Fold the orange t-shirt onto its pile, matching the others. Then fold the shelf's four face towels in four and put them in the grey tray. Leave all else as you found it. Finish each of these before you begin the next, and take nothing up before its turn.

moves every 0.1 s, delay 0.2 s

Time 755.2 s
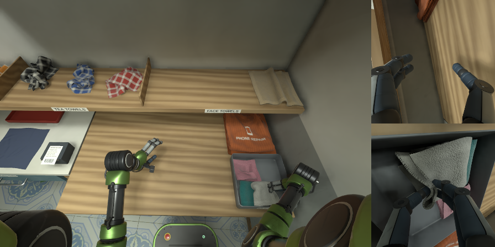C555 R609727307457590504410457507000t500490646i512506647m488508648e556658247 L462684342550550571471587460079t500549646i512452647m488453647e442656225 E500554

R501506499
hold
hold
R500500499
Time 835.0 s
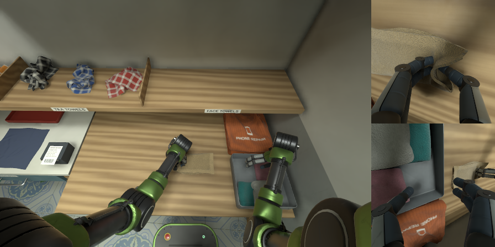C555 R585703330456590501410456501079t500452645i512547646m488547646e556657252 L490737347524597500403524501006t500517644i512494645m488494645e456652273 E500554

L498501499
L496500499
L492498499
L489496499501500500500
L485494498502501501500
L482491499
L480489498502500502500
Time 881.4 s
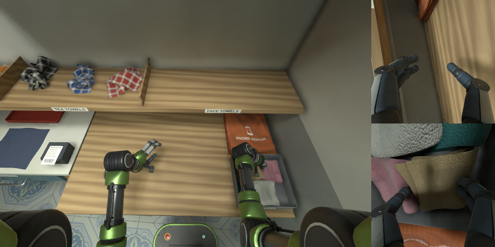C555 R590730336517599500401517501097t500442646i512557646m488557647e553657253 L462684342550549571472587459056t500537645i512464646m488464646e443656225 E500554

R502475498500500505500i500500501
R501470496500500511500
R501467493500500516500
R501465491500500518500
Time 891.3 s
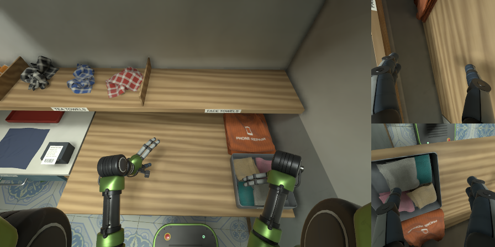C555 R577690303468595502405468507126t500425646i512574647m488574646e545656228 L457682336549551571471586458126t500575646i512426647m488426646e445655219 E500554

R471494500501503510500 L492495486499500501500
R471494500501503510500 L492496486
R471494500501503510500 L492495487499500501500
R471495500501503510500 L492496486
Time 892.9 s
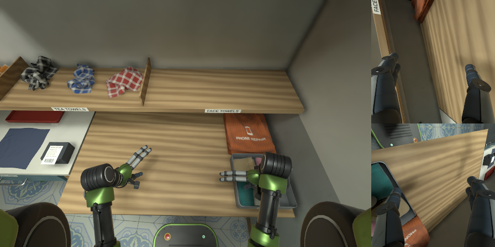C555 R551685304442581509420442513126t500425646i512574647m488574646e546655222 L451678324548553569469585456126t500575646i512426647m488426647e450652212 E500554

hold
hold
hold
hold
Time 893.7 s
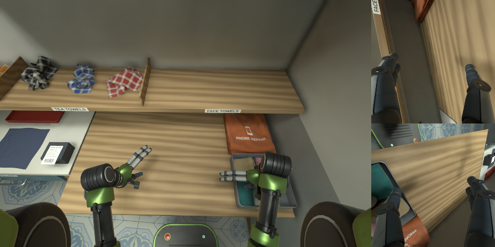C555 R551686304442581509420442513126t500425646i512574647m488574646e546655222 L451679324548553569469584456126t500575646i512426647m488426647e450652212 E500554

done
